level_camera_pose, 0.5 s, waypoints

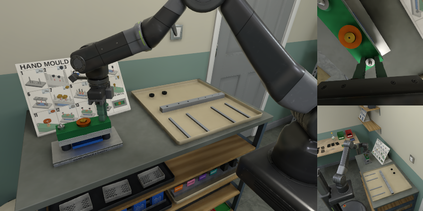R -196 379 605, 0 100 -1, 3 1 100, 21. Base. Camera 499, 1 48 88, 100 -3 0
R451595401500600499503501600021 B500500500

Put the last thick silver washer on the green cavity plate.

R451593401500600499503501600031
